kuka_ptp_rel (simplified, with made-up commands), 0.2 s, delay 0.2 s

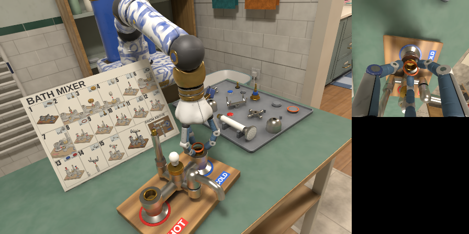R joints 23 67 29 47 -29 70 9, 682 -138 109, 1 -1 -100, 98 -17 1, 36, tips 0 -26 147, 22 12 147, -22 13 147. Torso joints 596. Base. Camera 1072 -416 498, -74 43 -52, 56 81 -13

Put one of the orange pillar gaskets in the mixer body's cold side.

PTP_REL {A1 -0.02, A2 0.22, A3 -0.11, A4 0.15, A5 -0.03, A6 -0.37, A7 0.06}
GRIP(34.0)
